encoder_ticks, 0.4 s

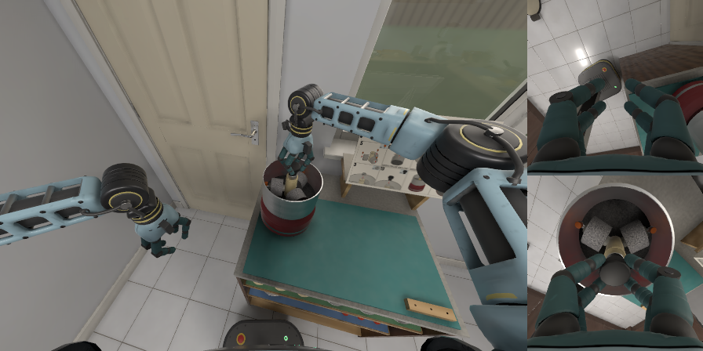R joints 98 22 -98 71 -81 88 -67, 559 -108 1133, 0 0 -100, 42 -91 0, 24, tips 19 -20 130, 19 20 130, -19 19 131, -19 -20 131. L joints 96 76 -103 138 -95 84 32, 335 242 1080, 0 0 -100, 86 -51 1, 26, tips 18 21 131, 19 -21 131, -19 -21 131, -19 21 131. Torso joints 844. Base. Camera 134 0 1544, 68 -1 -73, -1 -100 0
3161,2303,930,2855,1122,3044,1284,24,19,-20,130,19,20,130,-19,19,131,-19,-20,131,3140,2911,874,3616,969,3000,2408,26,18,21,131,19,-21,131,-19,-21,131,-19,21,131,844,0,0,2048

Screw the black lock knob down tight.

3187,2300,892,2855,1153,3024,1963,9,19,-13,129,19,9,127,-19,7,127,-19,-8,127,3142,2911,875,3615,972,3002,2407,26,18,21,131,19,-21,131,-19,-22,131,-19,22,131,843,0,0,2048
